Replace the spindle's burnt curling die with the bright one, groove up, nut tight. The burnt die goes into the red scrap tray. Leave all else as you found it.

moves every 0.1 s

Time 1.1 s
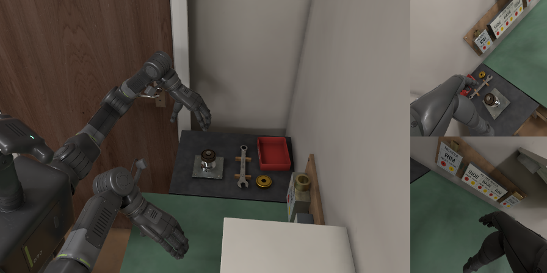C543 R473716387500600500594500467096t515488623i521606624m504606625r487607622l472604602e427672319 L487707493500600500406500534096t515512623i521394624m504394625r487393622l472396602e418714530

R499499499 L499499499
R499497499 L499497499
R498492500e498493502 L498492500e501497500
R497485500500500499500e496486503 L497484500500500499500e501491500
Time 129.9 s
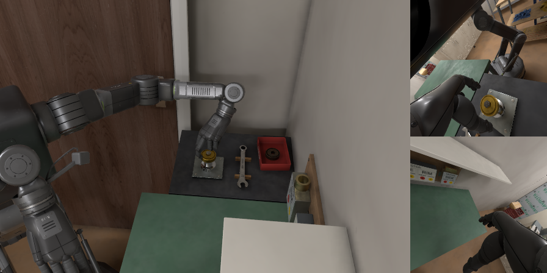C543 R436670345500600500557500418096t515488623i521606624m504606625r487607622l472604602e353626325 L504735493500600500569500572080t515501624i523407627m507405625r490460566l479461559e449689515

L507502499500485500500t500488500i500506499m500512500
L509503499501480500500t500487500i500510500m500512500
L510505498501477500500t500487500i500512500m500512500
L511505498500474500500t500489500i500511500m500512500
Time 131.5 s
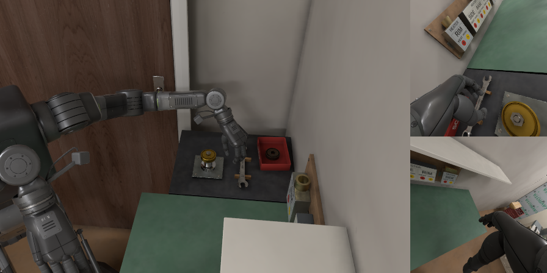C543 R436670345500600500557500418096t515488623i521606624m504606625r487607622l472604602e353626325 L525746493500600500428500570029t515475624i524431625m506431625r490460566l478461560e433703516

L513505498500472500500
L513505498500473500500
L512506498500475500500
L512505498500476500500
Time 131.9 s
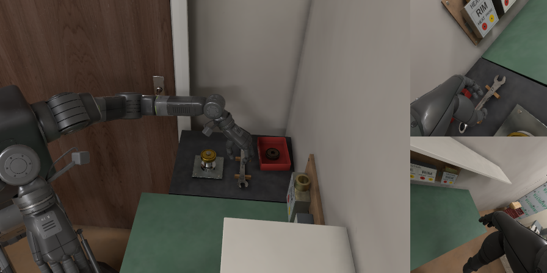C543 R436670345500600500557500418096t515488623i521606624m504606625r487607622l472604602e353626325 L531749492500600500407500538029t515475624i523431626m506431625r490460566l478461560e433706515

L510504499500479500500
L509502498500483499500
L506502499500488500500
L503501499500492500500
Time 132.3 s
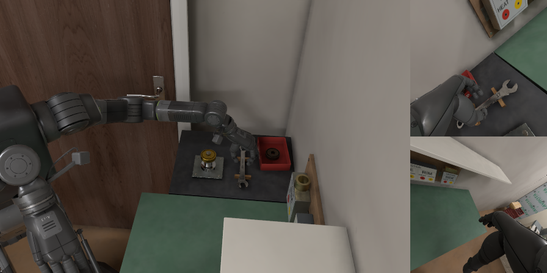C543 R436670345500600500557500418096t515488623i521606624m504606625r487607622l472604602e353626325 L535750492500600499401500515029t515475624i523431626m506431625r490460566l478461560e435708512

L501500500501496500500
L500499499
L500499499
L500499499500500500500
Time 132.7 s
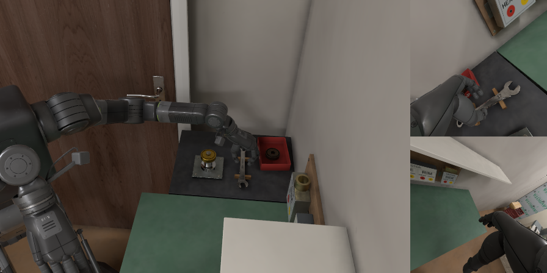C543 R436670345500600500557500418096t515488623i521606624m504606625r487607622l472604602e353626325 L535751492500600500400500510029t515475624i523431626m506431625r490460566l478461560e435708512

L499499499
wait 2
L499504499
L498510499
L498513499500499500500
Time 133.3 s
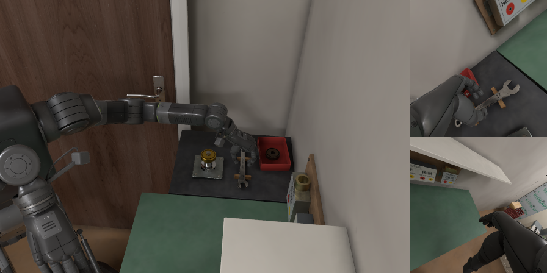C543 R436670345500600500557500418096t515488623i521606624m504606625r487607622l472604602e353626325 L535753492500600500400500510029t515475624i523431626m506431625r490460566l478461560e435709512

L499512499
L500510499
L499508499
L499504499
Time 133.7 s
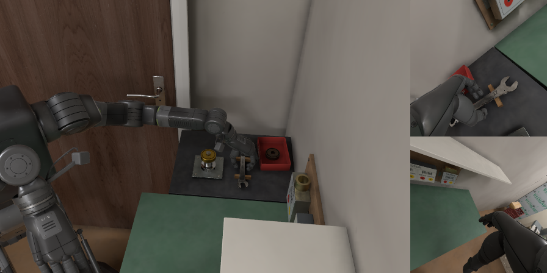C543 R436670345500600500557500418096t515488623i521606624m504606625r487607622l472604602e353626325 L535758492500600500400500509029t515475624i523431626m506431625r490460566l478461560e434711511

hold
hold
hold
Lt500495500i500506500m500505500
hold
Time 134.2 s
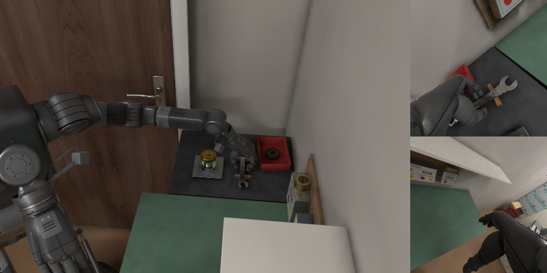C543 R436670345500600500557500418096t515488623i521606624m504606625r487607622l472604602e353626325 L535759492500600500400500509024t515473624i523434626m506433625r490460566l478461560e434711510

Li500506500m500505500
Lt500496500i500506500m500505500
Li500506500m500505500
Lt500497500i500501499m500505500
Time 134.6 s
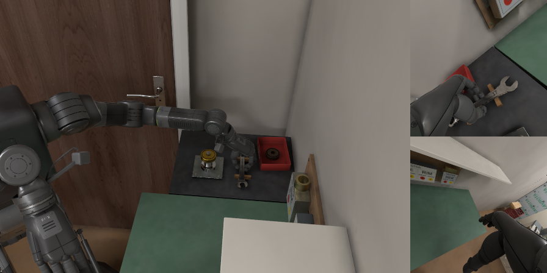C543 R436670345500600500557500418096t515488623i521606624m504606625r487607622l472604602e353626325 L535759492500600500400500509015t515470625i524440626m507439626r490460566l478461560e434711510

Lt499500500i500502499m500501500
Lt500495499i500504499m500502499r500500499l501500499
Lt501490497i499507499m499503498r500500497l501500497
Lt501487496i499507498m499505497
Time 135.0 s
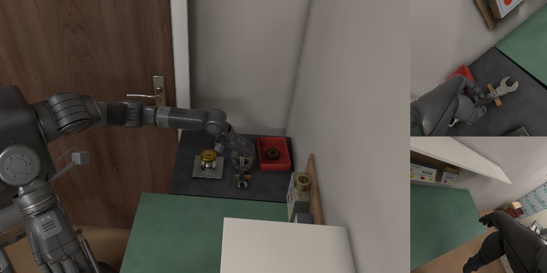C543 R436670345500600500557500418096t515488623i521606624m504606625r487607622l472604602e353626325 L535759492500600500400500509014t515469624i524441626m506440625r490460564l479461558e434711510

L500495499r500500497l501500497
L500489500i499507498m500505498r500500497l501500497
L498478501500501500500r500500497
L495466505500503500500r500500497l500500498
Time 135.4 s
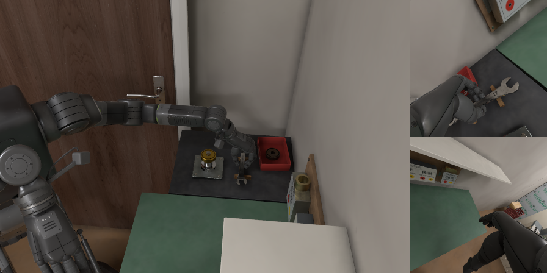C543 R436670345500600500557500418096t515488623i521606624m504606625r487607622l472604602e353626325 L534753493500600500400500510013t515469624i524441626m506440625r490460561l479461555e434710511

L491461511500505500500m500506498r500500497l500500498
L487465519500508499500
L482476527500511499500t502488497r500499498l500499498
L477485535500514499500
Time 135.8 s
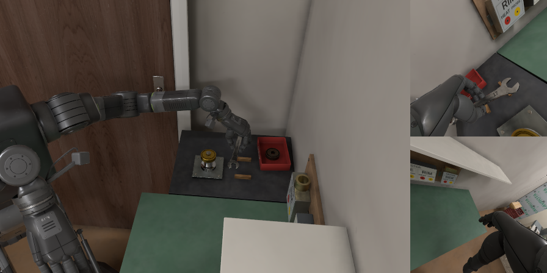C543 R436670345500600500557500418096t515488623i521606624m504606625r487607622l472604602e353626325 L529741502501600500403501523013t515469624i524441626m507440625r491460558l479460553e430705516

L474491539500516499500
L474492540500516499500r499499499l500499499e483498506
L476494536499515499500e490503501
L479498529499513499500e494503500
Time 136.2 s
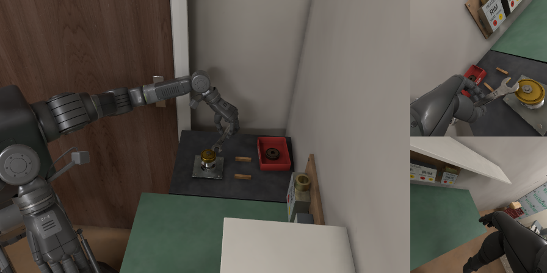C543 R436670345500600500557500418096t515488623i521606624m504606625r487607622l472604602e353626325 L519739518503600498410503543013t515469624i524441626m507440625r490459557l478459552e422704519

L484502518500510499500r500499499l500499499
L491506505501505500500
L497506497
L500503496
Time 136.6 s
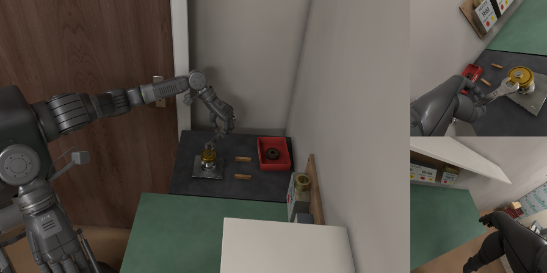C543 R436669345500600500557500418096t515488623i521606624m504606625r487607622l472604602e353626325 L516741521503600498413503549013t515469624i524441626m507440625r490458556l478458551e420705519

hold
hold
hold
L499499498499500501500
L499500497
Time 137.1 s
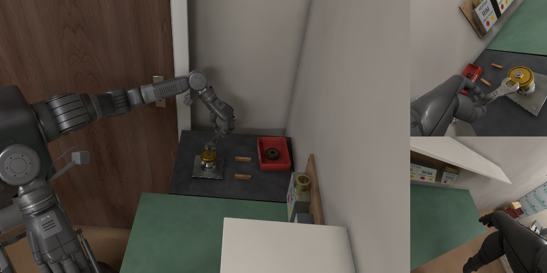C543 R436669345500600500557500418096t515488623i521606624m504606625r487607622l472604602e353626325 L515741521502600498413503549013t515469624i524441626m507440625r490458556l478458551e421705519

L500500495498499501500
L500500494
L498499492
L497499491
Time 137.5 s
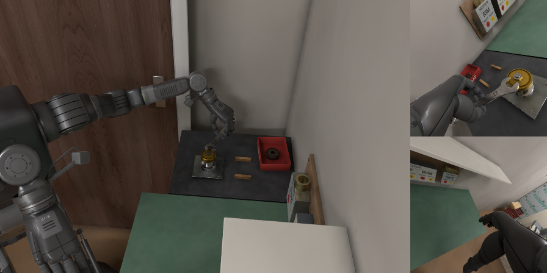C543 R436670345500600500557500418096t515488623i521606624m504606625r487607622l472604602e353626325 L515742519501600496412503548013t515469624i524441626m507440625r490458556l478458551e420706519

L497498491
L498498491
L498498491
L498499491
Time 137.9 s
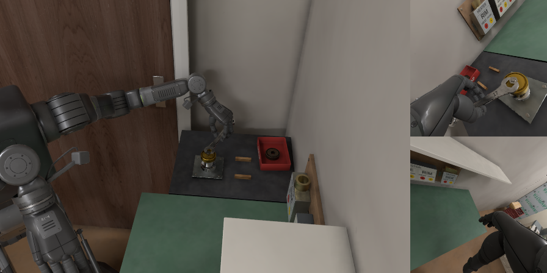C543 R436669345500600500557500418096t515488623i521606624m504606625r487607622l472604602e353626325 L515742516502600496412503548013t515469624i524441626m507440625r490458556l478458551e419707518

L498499492
L498498493
L499498495
L499498497
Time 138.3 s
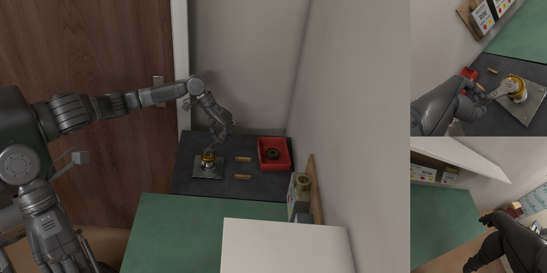C543 R436669345500600500557500418096t515488623i521606624m504606625r487607622l472604602e353626325 L514742514502600496412503548013t515469624i524441626m507440625r490458556l478458551e418708518

hold
hold
L501498497500502500500t503481494i498511496m499508497r500499500
L503498496500504501500t504474490i497514494m499511495
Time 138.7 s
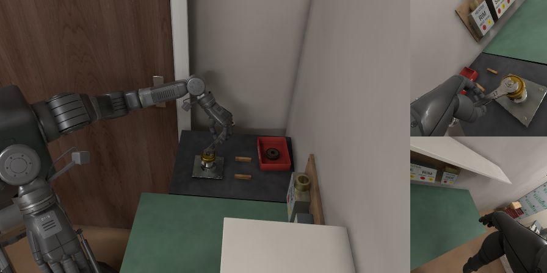C543 R436669345500600500557500418096t515488623i521606624m504606625r487607622l472604602e353626325 L514742513501600496413503549013t515469624i524441626m506441625r490458556l478458551e418708518

L505498495500506501500i497515494
L506498494500507501500t504473490m499511495
L507498493500508501500
L507498492500509501500
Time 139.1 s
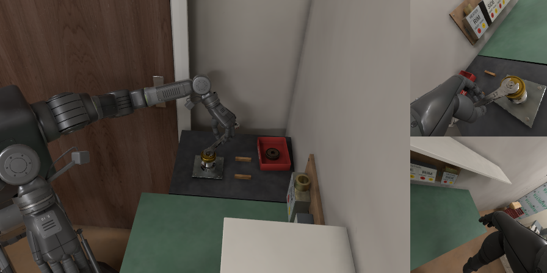C543 R436669345500600500557500418096t515488623i521606624m504606625r487607622l472604602e353626325 L516742512499600496419502558012t515469625i524442625m505442625r490457556l478458551e423706518

L507498492500509501500
L507498492500508501500
L508498491501508501500
L507498491501508500500
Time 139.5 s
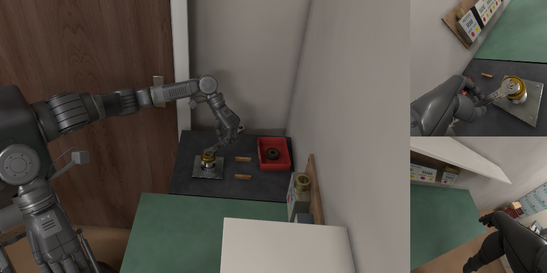C543 R436669345500600500557500418096t515488623i521606624m504606625r487607622l472604602e353626325 L519742510497600497426500567012t515470625i524443625m505442625r490457556l478458551e429704518

L507497490500509500500
L507498490500509501500i498512496m500509496
L508498489500509501500
L507498488500508500500
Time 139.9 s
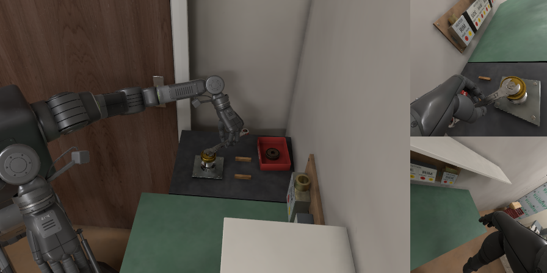C543 R436669345500600500557500418096t515488623i521606624m504606625r487607622l472604602e353626325 L521743507495600498435498576012t515471625i524445625m505444624r490457556l478458551e434702517

L507497488500508500500t505470489i497510496m500507497
L506497488501508500500
L506497488501508500500
L505497490500506500500
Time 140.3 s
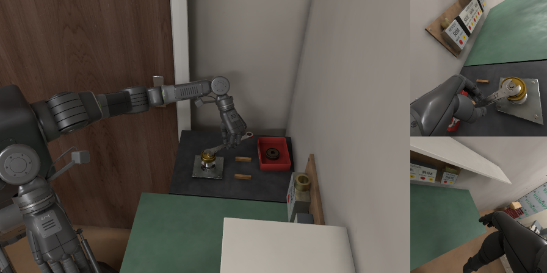C543 R436669345500600500557500418096t515488623i521606624m504606625r487607622l472604602e353626325 L522743505494600500444497583012t514472625i522445625m506444625r490457556l478458551e439700516

L504497492
hold
hold
L501497495
L500497497499499499500t505469488i499508497m500505498
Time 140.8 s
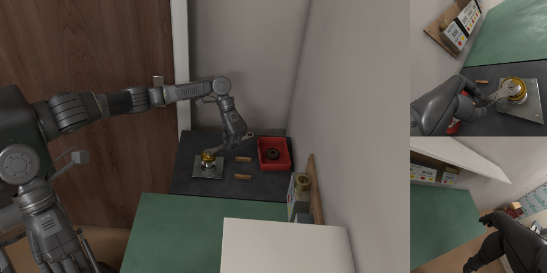C543 R436669345500600500557500418096t515488623i521606624m504606625r487607622l472604602e353626325 L522743505494600499445497583012t514472625i522445625m506444624r490457556l478458551e440700515

L499497499499499498500
L498497501499499498500
L497497502499499498500
L498498503i499511496m500508496
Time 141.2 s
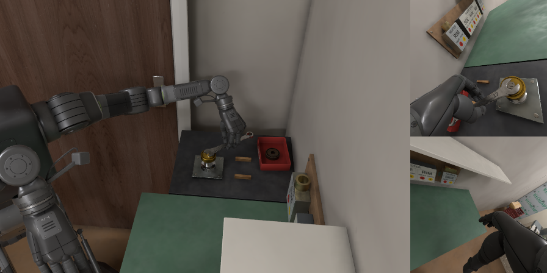C543 R436670345500600500557500418096t515488623i521606624m504606625r487607622l472604602e353626325 L522742506496600498444499583012t515469624i523442626m506441626r490457556l478458551e438701516

L501498504
L504498506t505472489i498513495m499510495
L507497508500499499500
L509496510
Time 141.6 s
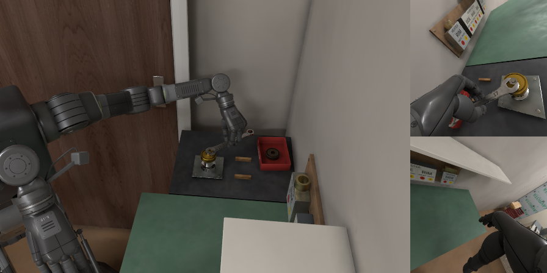C543 R436669345500600500557500418096t515488623i521606624m504606625r487607622l472604602e353626325 L524742509497600497443500582012t516469624i524442626m506441626r490457556l478458551e439700515

L509493510
L509488508
L506483504501498500500t503473489i497515494m500510495
L504480499501495500500
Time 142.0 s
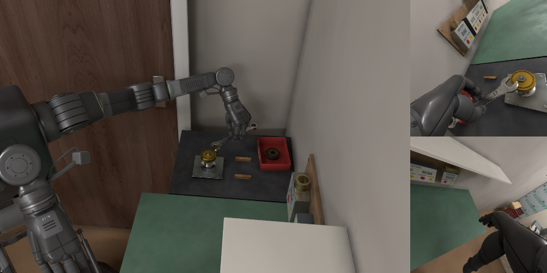C543 R436670345500600500557500418096t515488623i521606624m504606625r487607622l472604602e353626325 L527737512497600498442500581012t516468624i524441626m506441626r490457556l478458551e444696515

L503485492501486500500
L504492486501477500500e484507505
L506498482501471499500
L507501479501468499500
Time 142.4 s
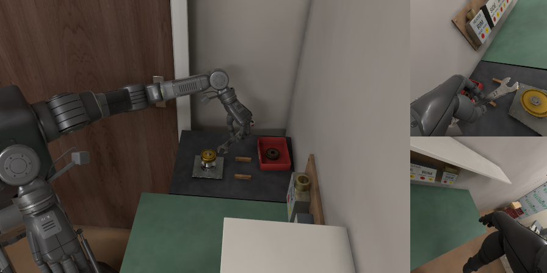C543 R436669345500600500557500418096t515488623i521606624m504606625r487607622l472604602e353626325 L529735507498600498418499558012t516468624i523441626m506441625r490457556l478458551e438698517

L507502478501467499500
L507502479501468499500
L508506479501472499500
L507513480501477499500
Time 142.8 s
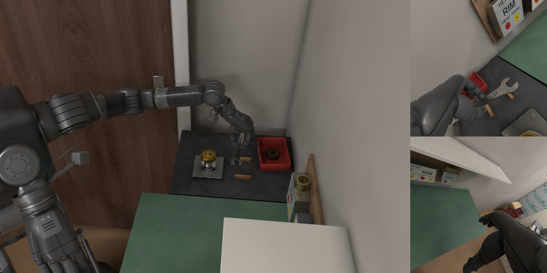C543 R436670345500600500557500418096t515488623i521606624m504606625r487607622l472604602e353626325 L533738499500600500402500519012t516468624i523441626m506441625r490457556l478458551e434702517

L507524482501484499500
L506533484500492500500
L504533487
L503528491
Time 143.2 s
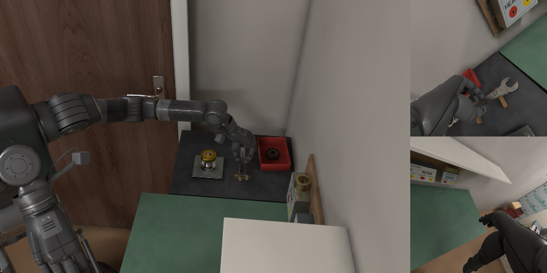C543 R436670345500600500557500418096t515488623i521606624m504606625r487607622l472604602e353626325 L535751493500600500400500509012t516468624i523441626m506441625r490457556l478458551e435707513

L501520495
L499515498
L499511499
L499508499
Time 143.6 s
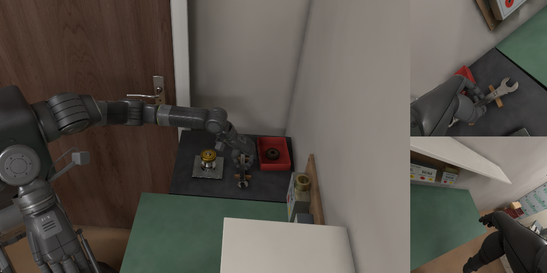C543 R436670345500600500557500418096t515488623i521606624m504606625r487607622l472604602e353626325 L535758492500600500400500509012t516468624i523441626m506441625r490457556l478458551e435710511

L500504499
hold
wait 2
Lt501486496i499507498m500505498
Lt499500500i500501500m500501500
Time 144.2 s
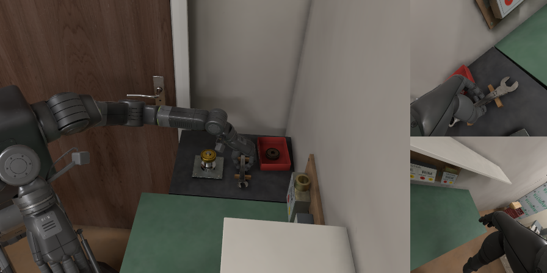C543 R436670345500600500557500418096t515488623i521606624m504606625r487607622l472604602e353626325 L535758492500600500400500509013t515469624i524441626m506441626r490457556l478458551e435710511

L499499499t500501500i500499500m500499500
Lt500501500i500498500m500498500
Lt500501500i500498500m500498500
Lt500502500i500497500m500497500
Lt500506499i500492499m500494499r500501502l501502502
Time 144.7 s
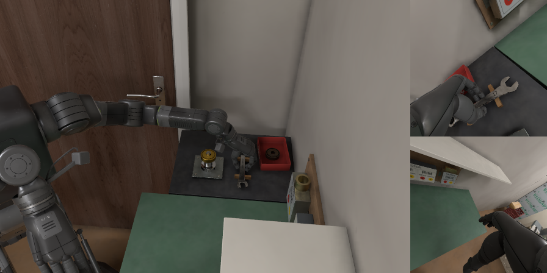C543 R436670345500600500557500418096t515488623i521606624m504606625r487607622l472604602e353626325 L535758492500600500400500509018t515471625i524438626m506438626r490457556l478458551e435710511

Lt500504499i500494499r500502506l500501503
Lt500501500r500501505l501502506
Lr500501503l500500504
L499494499r500500502l500500502
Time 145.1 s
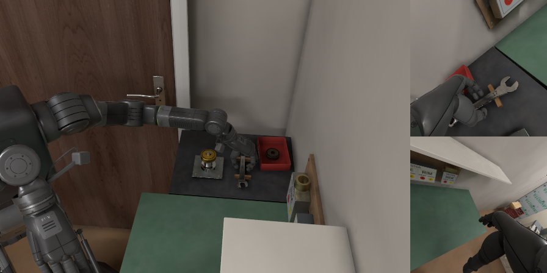C543 R436670345500600500557500418096t515488623i521606624m504606625r487607622l472604602e353626325 L535758492500600500400500509027t515475624i524432626m506433625r490459562l479460556e435710511

L499486499r500500502l500500502
L497476498t500505500i500494500m500494500r500500502
L493466495t500511500i500489500m500488500r500500502
L487460491t500516500i500484500m500484500r500500502l500500501e496489510
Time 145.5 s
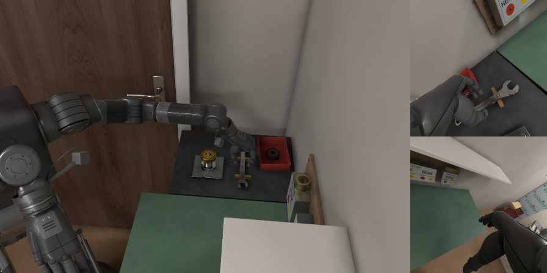C543 R436670345500600500557500418096t515488623i521606624m504606625r487607622l472604602e353626325 L534750492500600500400500509036t515479625i524427626m506427625r490459564l478460558e434708513

L482458488t500518500i500483500m500483500e493489510
L477459486t500518500i500483500m500483500r500501501
L473460483t500518500i500483500m500482500r500501501l500501501
L470461481t500516498i500484498m500483500
